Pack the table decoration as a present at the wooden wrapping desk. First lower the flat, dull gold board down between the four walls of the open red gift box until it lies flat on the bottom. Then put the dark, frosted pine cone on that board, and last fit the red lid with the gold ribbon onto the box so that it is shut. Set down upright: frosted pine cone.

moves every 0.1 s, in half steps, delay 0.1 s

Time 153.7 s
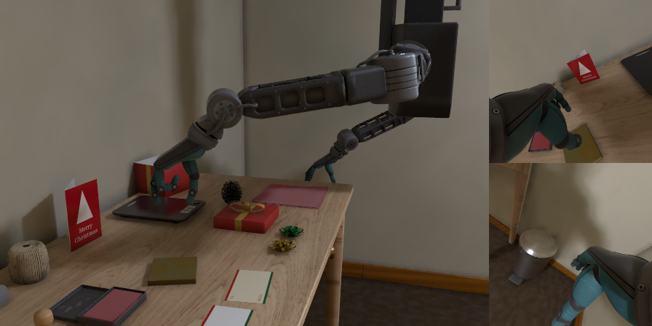C514 R586653753501600500405501530096t515488623i521606624m504606625r487607622e690563751 L467583491499600501600501502032t515483624i515417626m507456574r490460566e580522501

Lt500501500i500505500
Li500505500
Li500505500
Li499505500
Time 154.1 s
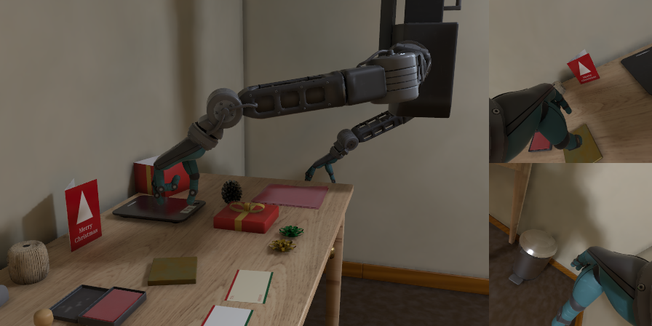C514 R586653753501600500405501530096t515488623i521606624m504606625r487607622e690563751 L467583491499600501600501502030t515484624i515422626m507456574r490460566e580522501

Li499506500
Li500506500
Li500506500
Li500507500
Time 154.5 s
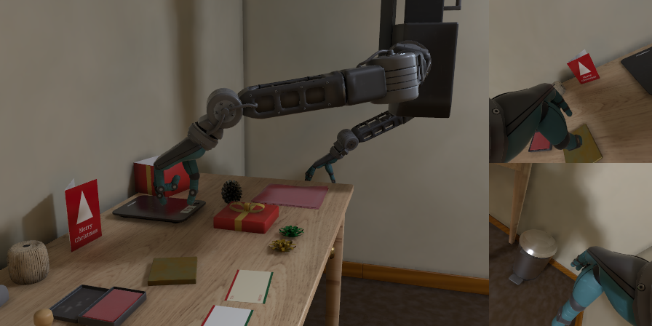C514 R586653753501600500405501530096t515488623i521606624m504606625r487607622e690563751 L467583491499600501600501502027t515485624i515429626m507456574r490460566e580522501

Li500506500
Li500507500
Li501507500
Li501507500
